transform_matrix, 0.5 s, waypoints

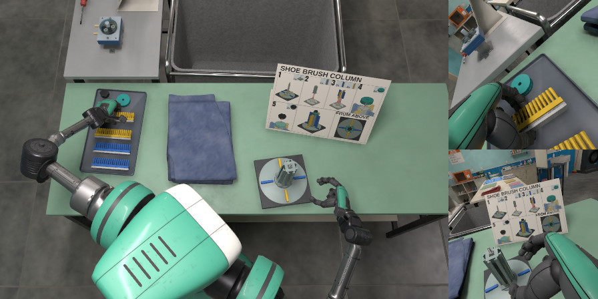R 434 -240 233, 1 75 -67, 100 0 1, 50, tips 15 14 124, 24 79 125, 6 80 125, -10 40 66, -22 39 60. L 372 609 23, 0 -1 -100, -90 -43 1, 37, tips 15 -21 124, 23 -74 125, 6 -74 125, -10 -40 62, -21 -39 56. Base. Camera -36 -137 1531, 32 17 -93, 50 -86 1
right matrix: -0.008 1.000 0.011 0.434 0.666 -0.003 0.746 -0.240 0.746 0.013 -0.666 0.233; gripper: 0.050; thumb: 0.015 0.014 0.124; index: 0.024 0.079 0.125; middle: 0.006 0.080 0.125; ring: -0.010 0.040 0.066; little: -0.022 0.039 0.060
left matrix: 0.434 -0.901 -0.001 0.372 -0.901 -0.434 -0.010 0.609 0.009 0.006 -1.000 0.023; gripper: 0.037; thumb: 0.015 -0.021 0.124; index: 0.023 -0.074 0.125; middle: 0.006 -0.074 0.125; ring: -0.010 -0.040 0.062; little: -0.021 -0.039 0.056
base: 0.000 0.000 0.000

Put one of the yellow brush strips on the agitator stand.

right matrix: -0.008 1.000 0.011 0.435 0.666 -0.003 0.746 -0.240 0.746 0.013 -0.666 0.234; index: 0.024 0.079 0.126; middle: 0.006 0.079 0.125; ring: -0.011 0.040 0.067; little: -0.021 0.039 0.060
left matrix: 0.435 -0.901 -0.003 0.373 -0.900 -0.435 -0.021 0.609 0.018 0.012 -1.000 0.073; gripper: 0.023; thumb: 0.018 -0.050 0.115; index: 0.022 -0.058 0.121; middle: 0.006 -0.059 0.120; ring: -0.010 -0.040 0.058; little: -0.021 -0.040 0.052
